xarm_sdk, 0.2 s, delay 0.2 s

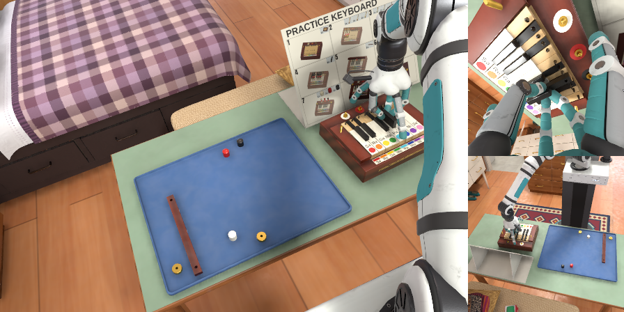R 588 -367 94, -15 -4 -99, 7 -100 3, 9, tips 0 -13 147, 98 -32 140, 7 10 146, -7 10 147, -98 -32 141. Base. Camera 46 195 826, 63 -14 -77, -36 -92 -13
arm.set_servo_cartesian([588.2, -366.6, 93.8, 178.1, 8.5, 3.9])
arm.set_gripper_position(48)
arm.move_thumb(0.0, -12.8, 146.6)
arm.move_index(98.0, -31.8, 140.1)
arm.move_middle(7.0, 10.1, 146.1)
arm.move_ring(-7.2, 9.8, 147.4)
arm.move_little(-97.6, -31.8, 140.8)
base.move(0.0, 0.0, 0.0)

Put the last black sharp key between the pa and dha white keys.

arm.set_servo_cartesian([589.2, -367.0, 98.1, 178.8, 11.1, 4.5])
arm.set_gripper_position(0)
arm.move_thumb(0.0, -7.6, 144.0)
arm.move_index(98.6, -32.0, 139.8)
arm.move_middle(7.2, 7.5, 145.7)
arm.move_ring(-5.0, 3.9, 144.4)
base.move(0.0, -0.1, 0.0)
